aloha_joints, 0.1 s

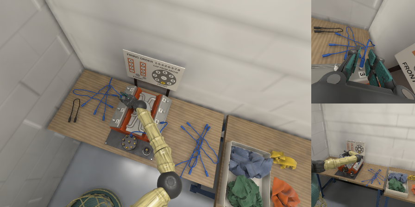R joints 76 60 88 78 134 28 -65, 943 -409 262, 62 58 -53, 72 -68 10, 24. Torso joints 819. Base. Camera 420 -549 1303, 39 -10 -91, -10 -99 6
[1.320, 1.054, 1.544, 1.369, 2.340, 0.484, -1.141, 0.21, 0.819, 0.000, 0.000, 0.000]

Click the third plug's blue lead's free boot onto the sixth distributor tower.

[1.467, 1.053, 1.386, 1.419, 2.219, 0.529, -0.865, 0.21, 0.819, 0.000, 0.000, 0.000]
